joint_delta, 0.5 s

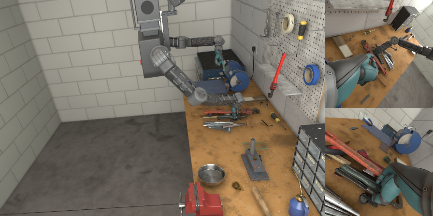R joints 35 23 -49 58 77 -54 -70, 555 -137 26, 2 -1 -100, 22 97 -1, 30, tips 15 19 125, 22 63 126, 4 64 126, -12 67 122. L joints 62 45 -63 89 110 -86 29, 466 134 360, -79 -33 -51, -60 54 59, 0, tips 25 -84 87, 27 -143 97, 5 -40 64, -10 -37 59. Torso joints 693. Camera -38 -1742 1061, 3 88 -48, 99 -9 -11

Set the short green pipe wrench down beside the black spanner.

R500501500500499501500507t500495500i500505500m500504500r500505500 Lt500500500i500500500m500500500r500500500
